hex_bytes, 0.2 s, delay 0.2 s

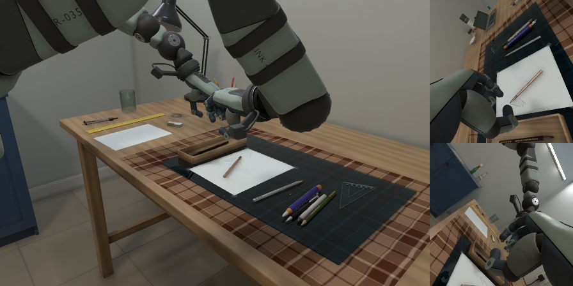R 2 208 606, -28 84 46, -54 -53 65, 9, tips 14 24 90, 14 55 92, 6 37 62, -8 34 55. L -23 250 804, 0 100 -1, -94 0 35, 9, tips 15 -24 91, 15 -55 91, 5 -37 62, -9 -34 56. Camera 376, 0 37 93, 100 1 0

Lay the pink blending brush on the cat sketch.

done
